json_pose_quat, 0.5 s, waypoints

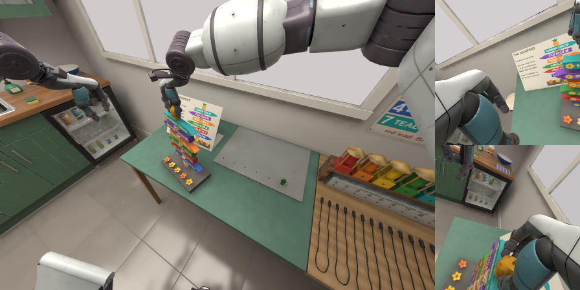R 614 309 417, -2 0 -100, 65 76 -2, 34, tips 20 31 153, 34 84 155, 9 86 155. L 510 568 438, 0 0 -100, -98 -18 0, 26, tips 22 -26 153, 22 -90 155, 9 -55 93. Base. Head 12 46. Camera 131 18 751, 68 15 -71, 22 -98 0
{"right": {"position": [0.614, 0.309, 0.417], "rotation": [0.010, -0.348, -0.937, 0.004], "gripper": 0.034, "thumb": [0.020, 0.031, 0.153], "index": [0.034, 0.084, 0.155], "middle": [0.009, 0.086, 0.155]}, "left": {"position": [0.510, 0.568, 0.438], "rotation": [0.002, 0.768, -0.641, 0.000], "gripper": 0.026, "thumb": [0.022, -0.026, 0.153], "index": [0.022, -0.090, 0.155], "middle": [0.009, -0.055, 0.093]}, "base": [0.000, 0.000, 0.000], "head": [0.218, 0.795]}

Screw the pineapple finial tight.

{"right": {"position": [0.615, 0.314, 0.418], "rotation": [0.005, -0.705, -0.709, 0.000], "gripper": 0.019, "thumb": [0.022, 0.044, 0.151], "index": [0.033, 0.079, 0.154], "middle": [0.009, 0.079, 0.153]}, "head": [0.217, 0.795]}
